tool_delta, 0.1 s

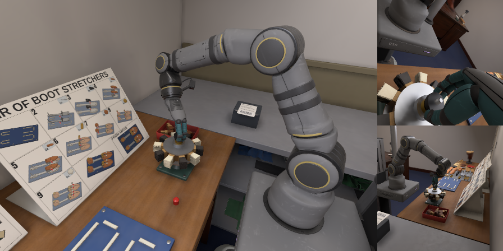R -9 355 514, 1 100 1, 26 1 -97, 28, tips 13 19 105, 20 60 105, 5 59 105. Base. Camera 486, 3 53 85, 100 -6 0

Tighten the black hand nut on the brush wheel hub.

R500500500499500538483t501515496i499492498m500493498 B500500500
